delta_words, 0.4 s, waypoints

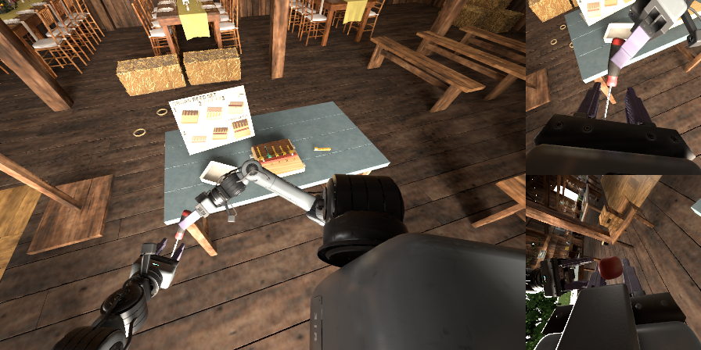R -263 608 252, -78 34 -53, -10 76 64, 32. L -279 589 167, -3 63 77, 94 29 -20, 44. Head -80 53. Camera 819, 0 80 60, 100 0 0

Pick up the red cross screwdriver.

R right 0 tipaway 0 close 32 L left 5 down 47 away 56
